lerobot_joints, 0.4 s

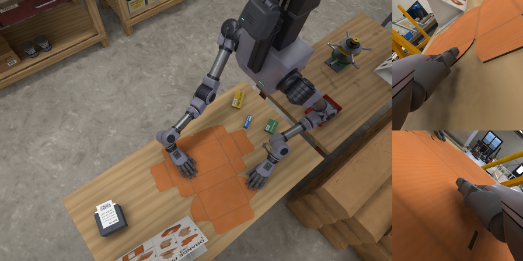R joints 41 -17 44 37 -82 -88, 552 56 768, -2 23 -97, -8 97 23, 29, tips 56 104 75, 30 142 99, 5 154 102, -20 145 97, -44 120 88. L joints -48 19 121 -24 -29 49, 265 356 767, 22 5 -97, -95 -20 -23, 29, tips 55 -104 75, 30 -142 99, 5 -154 101, -20 -144 98, -44 -119 89. Torso joints 440. Base. Camera 837 420 2190, -30 -31 -90, -79 62 5
{"right_j1.pos": 40.5, "right_j2.pos": -17.3, "right_j3.pos": 44.1, "right_j4.pos": 37.2, "right_j5.pos": -81.6, "right_j6.pos": -88.0, "right_grip.pos": 31, "right_thumb_x.pos": 55.6, "right_thumb_y.pos": 103.6, "right_thumb_z.pos": 74.5, "right_index_x.pos": 30.1, "right_index_y.pos": 141.6, "right_index_z.pos": 99.4, "right_middle_x.pos": 5.0, "right_middle_y.pos": 154.2, "right_middle_z.pos": 101.6, "right_ring_x.pos": -20.1, "right_ring_y.pos": 144.8, "right_ring_z.pos": 97.4, "right_little_x.pos": -43.8, "right_little_y.pos": 120.1, "right_little_z.pos": 88.1, "left_j1.pos": -48.1, "left_j2.pos": 19.4, "left_j3.pos": 120.7, "left_j4.pos": -24.0, "left_j5.pos": -28.8, "left_j6.pos": 48.8, "left_grip.pos": 30, "left_thumb_x.pos": 55.4, "left_thumb_y.pos": -103.8, "left_thumb_z.pos": 74.8, "left_index_x.pos": 30.1, "left_index_y.pos": -141.7, "left_index_z.pos": 99.2, "left_middle_x.pos": 5.0, "left_middle_y.pos": -153.9, "left_middle_z.pos": 101.3, "left_ring_x.pos": -20.1, "left_ring_y.pos": -144.5, "left_ring_z.pos": 97.7, "left_little_x.pos": -43.6, "left_little_y.pos": -119.2, "left_little_z.pos": 89.0, "t1.pos": 440.5, "forward.pos": 0.0, "left.pos": 0.0, "turn_left.pos": 0.0}

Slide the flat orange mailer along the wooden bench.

{"right_j1.pos": 40.8, "right_j2.pos": -17.0, "right_j3.pos": 42.7, "right_j4.pos": 37.4, "right_j5.pos": -80.6, "right_j6.pos": -88.9, "right_grip.pos": 29, "right_thumb_x.pos": 56.0, "right_thumb_y.pos": 103.2, "right_thumb_z.pos": 75.1, "right_index_x.pos": 30.2, "right_index_y.pos": 143.5, "right_index_z.pos": 96.2, "right_middle_x.pos": 5.0, "right_middle_y.pos": 150.9, "right_middle_z.pos": 104.6, "right_ring_x.pos": -19.8, "right_ring_y.pos": 144.9, "right_ring_z.pos": 97.3, "right_little_x.pos": -43.9, "right_little_y.pos": 121.4, "right_little_z.pos": 85.7, "left_j1.pos": -47.8, "left_j2.pos": 18.6, "left_j3.pos": 119.7, "left_j4.pos": -24.1, "left_j5.pos": -28.0, "left_j6.pos": 48.2, "left_grip.pos": 29, "left_thumb_x.pos": 55.4, "left_thumb_y.pos": -103.8, "left_thumb_z.pos": 74.8, "left_index_x.pos": 30.2, "left_index_y.pos": -143.3, "left_index_z.pos": 96.4, "left_middle_x.pos": 5.0, "left_middle_y.pos": -153.2, "left_middle_z.pos": 102.1, "left_ring_x.pos": -19.8, "left_ring_y.pos": -144.1, "left_ring_z.pos": 98.0, "left_little_x.pos": -43.9, "left_little_y.pos": -121.4, "left_little_z.pos": 85.7, "t1.pos": 440.0, "forward.pos": 0.0, "left.pos": 0.0, "turn_left.pos": 0.0}
